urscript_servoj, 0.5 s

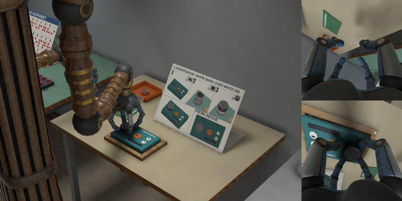R joints -19 -2 -22 96 -1 -95 -34, 407 57 68, 0 0 -100, 25 97 0, 68, tips 0 -44 178, 44 0 179, 0 44 179, -44 0 179. L joints 6 -42 5 132 -2 -59 4, 355 341 162, 48 17 -86, -84 -17 -51, 72, tips 0 46 179, 46 0 179, 0 -46 179, -46 0 179. Torso joints 630. Base. Camera -458 -1544 1286, 46 73 -51, 84 -54 -2
servoj([-0.3391, -0.0358, -0.3847, 1.6836, -0.0123, -1.6512, -0.5988]) # right
rq_move(167) # right
set_thumb([0.000, -0.044, 0.178]) # right
set_index([0.044, 0.000, 0.179]) # right
set_middle([0.000, 0.044, 0.179]) # right
set_ring([-0.044, 0.000, 0.179]) # right
servoj([0.1078, -0.7329, 0.0927, 2.2986, -0.0385, -1.0374, 0.0727]) # left
rq_move(161) # left
set_thumb([0.000, 0.046, 0.179]) # left
set_index([0.046, 0.000, 0.179]) # left
set_middle([0.000, -0.046, 0.179]) # left
set_ring([-0.046, 0.000, 0.179]) # left
set_torso([0.630])
set_base([0.000, 0.000, 0.0000])

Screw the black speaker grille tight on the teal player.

servoj([-0.3607, -0.0356, -0.3640, 1.6839, -0.0104, -1.6509, -1.5426]) # right
set_middle([0.000, 0.043, 0.179]) # right
set_ring([-0.043, -0.001, 0.179]) # right
set_middle([0.000, -0.046, 0.178]) # left
set_base([0.000, 0.000, -0.0004])
